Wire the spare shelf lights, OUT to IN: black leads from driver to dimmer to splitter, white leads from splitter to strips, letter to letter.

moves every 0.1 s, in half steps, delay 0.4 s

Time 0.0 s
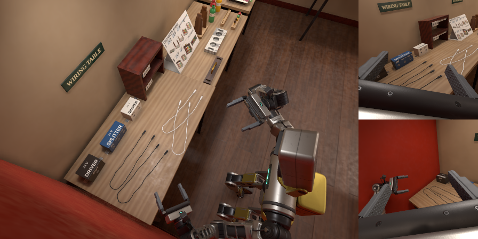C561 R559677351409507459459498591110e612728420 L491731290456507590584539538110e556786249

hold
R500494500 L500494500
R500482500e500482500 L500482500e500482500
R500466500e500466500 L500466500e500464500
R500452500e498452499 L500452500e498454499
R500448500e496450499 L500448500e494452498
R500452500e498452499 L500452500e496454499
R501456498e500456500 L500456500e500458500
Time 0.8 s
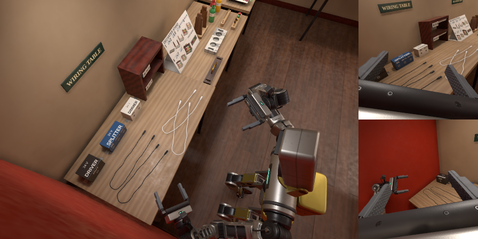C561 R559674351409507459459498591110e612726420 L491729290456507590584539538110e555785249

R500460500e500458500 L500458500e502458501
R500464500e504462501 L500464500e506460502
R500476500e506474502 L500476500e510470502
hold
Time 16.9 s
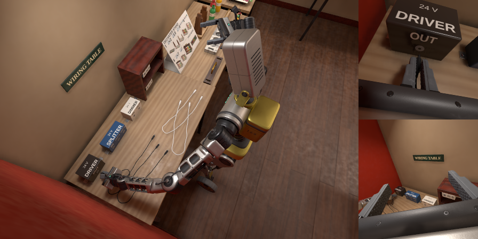C561 R530657453403507478478498597110e595708510 L391796319425557533540501592010e496733295

L486496507
L484496509501500503500
L480494512503500503500
L474490516
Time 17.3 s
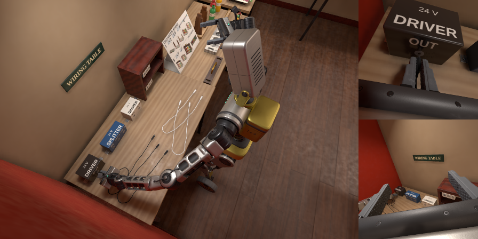C561 R530657453403507478478498597110e595708510 L387797320425557534541500591010e493735300

L471490519504498506500
L473488519
L479490515
L491494507502500505500
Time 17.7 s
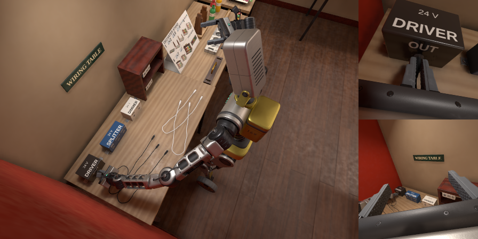C561 R530657452403507478478498597110e595708510 L386797320425557534541500591010e492736303

L504498500501500503500
L507500499
L504500500500500500500
hold
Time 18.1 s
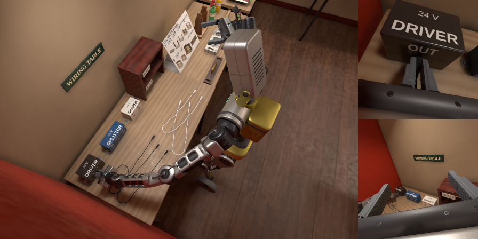C561 R530657452403507478478498597110e595708510 L384797321426558533541500591010e491736306

L504500500
hold
L500500500500500500500
hold
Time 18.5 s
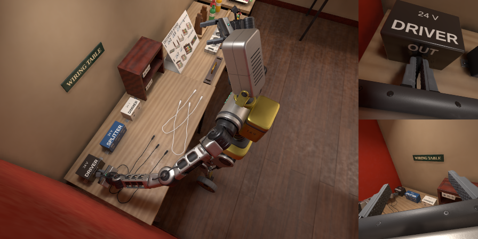C561 R529657453403507478478498598110e595708510 L384797321425557533540500591010e492736304

hold
hold
L503500499500500500511
hold
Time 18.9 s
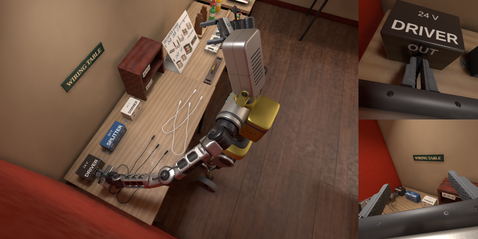C561 R530657453403507478478498597110e595708510 L384797321425557533540500591010e492736304

hold
hold
L500498500
L516488498500504500500
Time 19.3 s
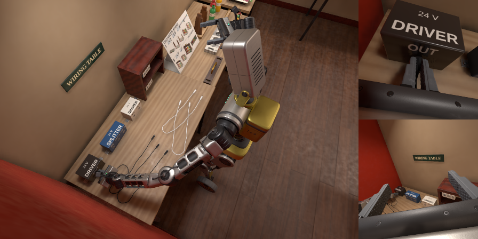C561 R530657453403507478478498597110e595708510 L384797321425557533540500592015e492736304

L536474495500508500523
L555468503500518500500
L565468522501530498500
L568472536501538498500
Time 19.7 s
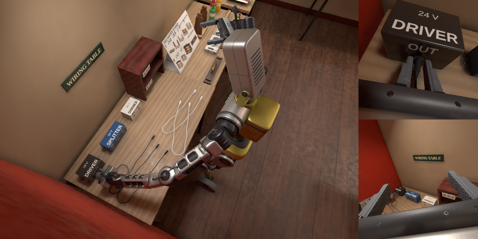C561 R530657453403507478478498597110e595708510 L385797321425557533541500591021e492736303

L566476544500540500500
L565480548500540500500
L564484551500540500500
L565486554500540500500
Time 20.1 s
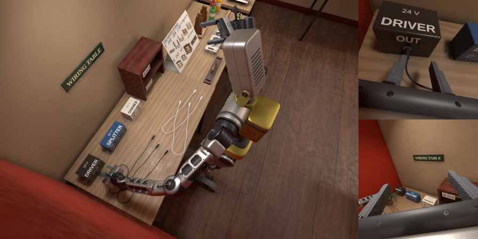C561 R530657453403507478478498597110e595708510 L397790323431558545554500584044e498729291

L565490554498538499500
L562492555499538497500
L561494557501538498500
L561496557500540500500
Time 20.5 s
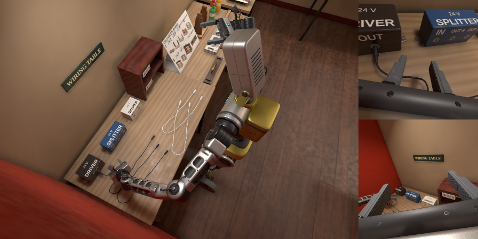C561 R530657453403507478478498597110e595708510 L410786334447558562576500565044e503724285

L561498557500540500500
L559500558500538500500
L559502558498538499500
L559502556498538499500
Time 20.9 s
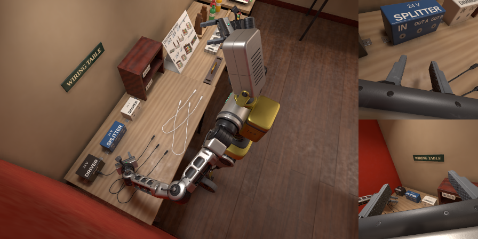C561 R530657453403507478478498597110e595708510 L424785346467558574591500541044e504722284

L558504555500538500500
L558508555500538500500
L557510557498540499500
L555512556498540499500
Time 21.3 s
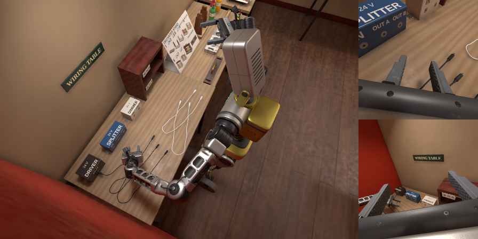C561 R530657453403507478478498597110e595708510 L436785358489559580599500514044e503724285

L553516556500538500500e480526535
L553522551500536500500
L548526547500536500500
L535530536500530500500
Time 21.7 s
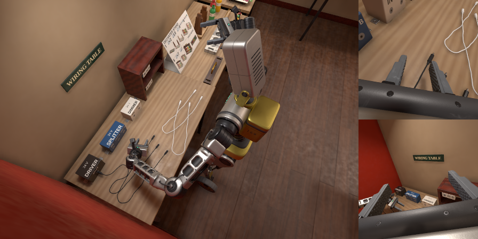C561 R530657453403507478478498597110e595708510 L448786371512560579599500485044e500729290

L520530519500522500500
L510520508498512499500
hold
L500500500500500500500
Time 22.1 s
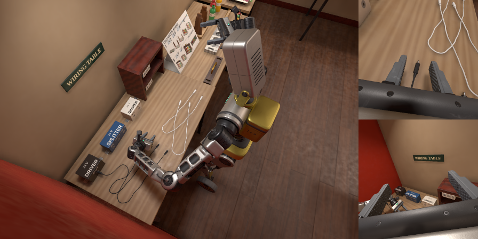C561 R530657453403507478478498597110e595708510 L459791381533560573591500459044e495735298

hold
L500502500500500500481
L498518499500498500500
L497540497502498501500
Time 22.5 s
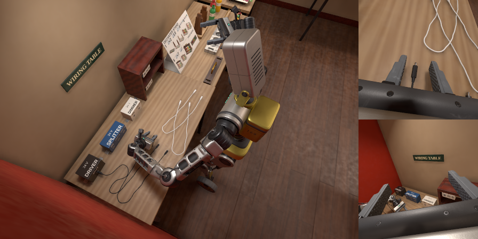C561 R530657453403507478478498597110e595708510 L461795383538560570588500452044e494739303

L499546497
L500538500
L500524500
L500514500
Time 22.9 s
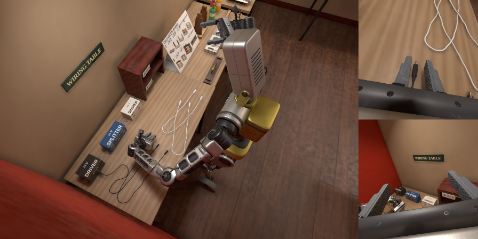C561 R530657453403507478478498597110e595708510 L460797383538560571588500453025e494739303

hold
hold
L501504498500498500475
hold
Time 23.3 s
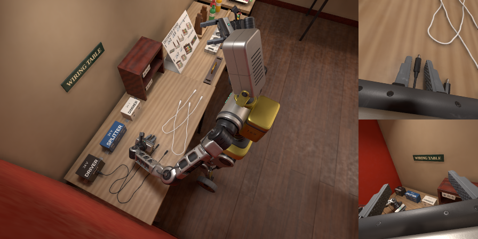C561 R530657453403507478478498597110e595708510 L460804383538559571588500453025e494743306

L498504499
hold
hold
hold
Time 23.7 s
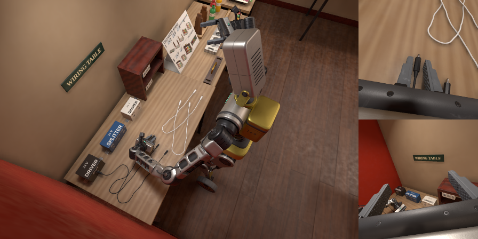C561 R530657453403507478478498597110e595708510 L461804382538559572589500454011e494743306

L496490505500494500500
L494476509503484499500
L493470512508474497500
L490472513510466497500
L490478515510464497500
L487480516510462497500
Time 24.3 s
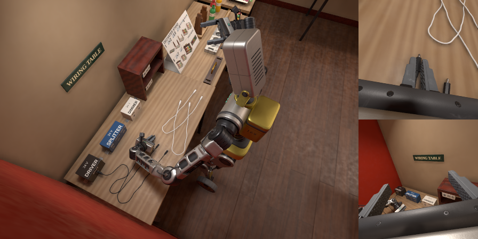C561 R530657453403507478478498597110e595708510 L460804383536559572589500455010e495743305

L486482520510462497500
L487484523510462497500
L487486523509462499500
L485486522509462499500
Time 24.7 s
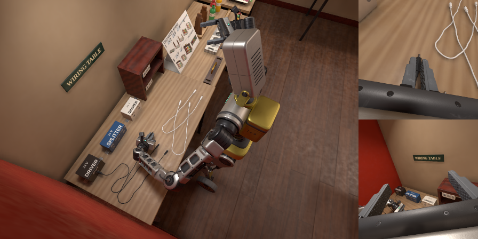C561 R530657453403507478478498597110e595708510 L458798386520554582597501476010e498740298

L483488521509462499500
L482490523506460500500
L481492525506460500500
L481492527506462502500
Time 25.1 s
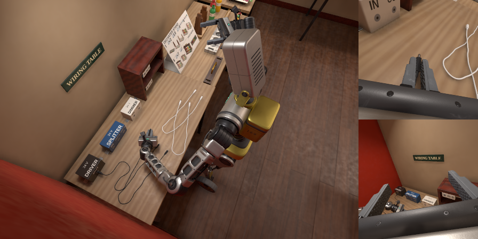C561 R530657453403507478478498597110e595708510 L455795390497548587600500504010e502739293

L481494527506462502500e463472524
L477492525504460501500e462478530
L477498525500460500500e468496537
L479502526496460499500
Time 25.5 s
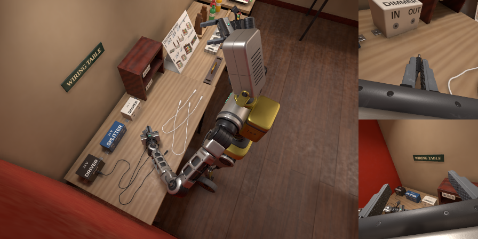C561 R530657453403507478478498597110e595708510 L452793395472544585595499532010e502738293

L478504528494460498500
L475504531493462497500
L472506532491462494500
L471510534491464490500
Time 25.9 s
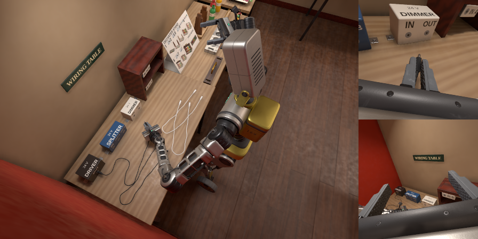C561 R530657453403507478478498598110e595708510 L447791400448541575582498557010e494734299

L471514534488466487500
L470516531487468484500
L470518527491476486500
L472518521494484489500
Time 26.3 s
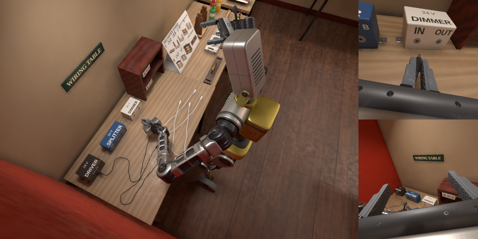C561 R530657453403507478478498598110e595708510 L442792407431546556563500578010e489738311

L483510510498492495500
L494502504
hold
hold
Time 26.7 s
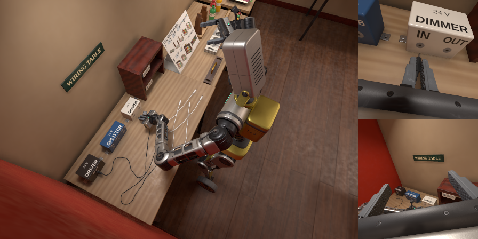C561 R530657453403507478478498598110e595708510 L436796413426557536544501590010e485741326

hold
hold
L492500503501500498500
L484500507
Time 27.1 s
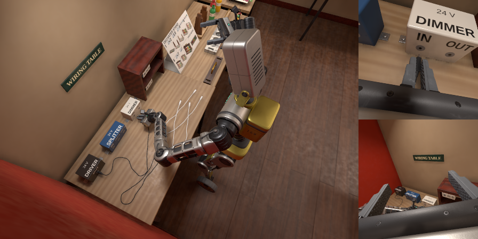C561 R530657452403507478478498597110e595708510 L433797415426559532541501591010e484742329

L482498508
L484500507
L483496506
L483494506501500503500
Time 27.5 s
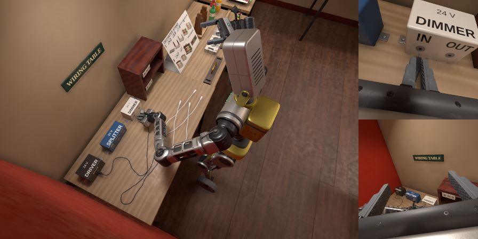C561 R530657453403507478478498597110e595708510 L432797415427560533541500591010e484742330

L480492507
L475490507502498505500
L468486509501498507500
L464484509503498510500
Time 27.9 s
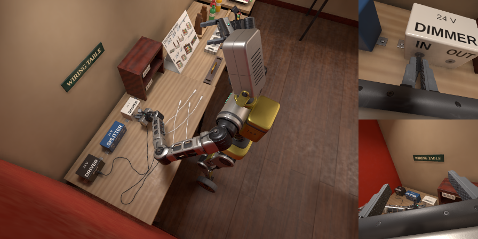C561 R530657453403507478478498597110e595708510 L429797417427560533541500591010e484741332

L467482508
L469484507503500508500
L485490505502500505500
L500498500502500501500
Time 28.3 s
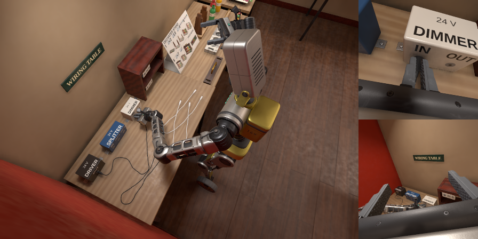C561 R530657452403507478478498597110e595708510 L428797417427560532540500591010e484741333

L503500499
L503500499
hold
hold
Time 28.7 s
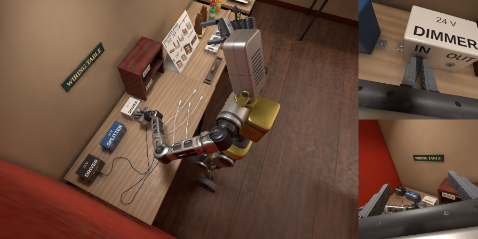C561 R530657452403507478478498597110e595708510 L428797417427560532541500591010e484741333

L503500499500500500511
hold
hold
hold
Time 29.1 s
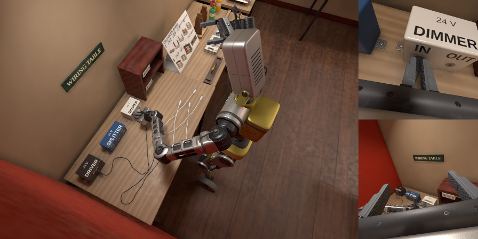C561 R530657453403507478478498597110e595708510 L428797417427560533541500591010e484742333

L503498499
L514486493500504500500
L527476485501510503500
L532472480504520506500
L534474479505530509523
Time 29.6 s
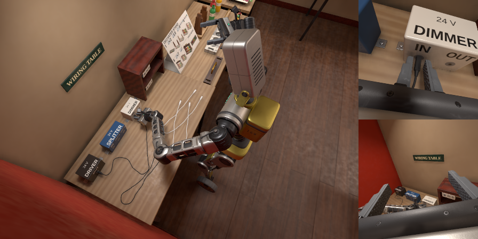C561 R530657453403507478478498597110e595708510 L428797417427560533541500591021e484742332

L533476477505536509500
L534478475505538509500
L533480472506538507500
L531484471506538507500
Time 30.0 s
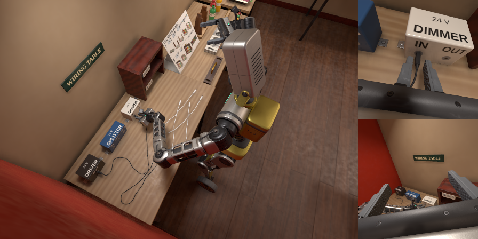C561 R530657453403507478478498597110e595708510 L433793415428558539547500588021e484739325

L532486470507538505500
L530486467507538505500
L532488463506538502500
L532490463504538501500
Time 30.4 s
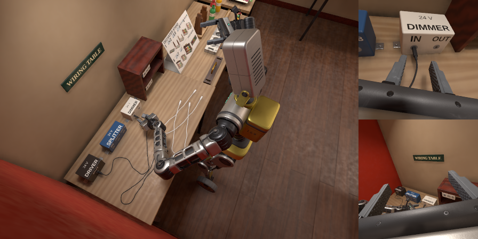C561 R530657453403507478478498597110e595708510 L440788409438552559569500572044e487734311

L530492462504538501500
L529494460502538501500
L530498458500540500500
L530498458498540499500
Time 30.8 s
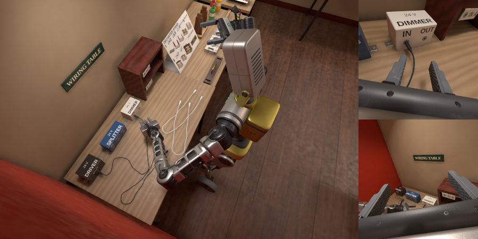C561 R530657453403507478478498597110e595708510 L447785402456547576586500550044e492728299

L530502456498538499500
L530502456496538499500
L529504455494538500500
L527506455494538500500
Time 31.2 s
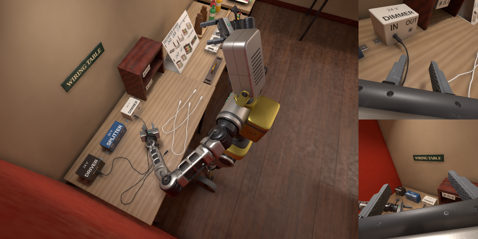C561 R530657453403507478478498597110e595708510 L453784394478546586597500524044e495722292

L527512455494538500500
L525514454491538501500
L524518456490538503500
L522520457490538503500
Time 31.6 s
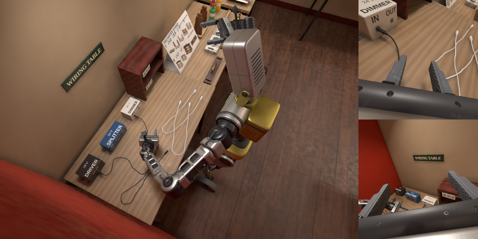C561 R530657453403507478478498597110e595708510 L460784384503548587600500497044e497719289

L520526461490536504500
L515530467490532504500
L511530478492526503500
L506524490495520502500
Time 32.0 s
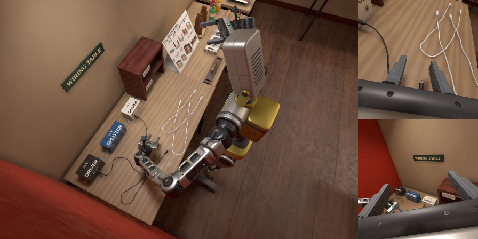C561 R530657453403507478478498597110e595708510 L465787375526554580595500469044e496719290

L501514496
L500504500
hold
L500500500500500500500
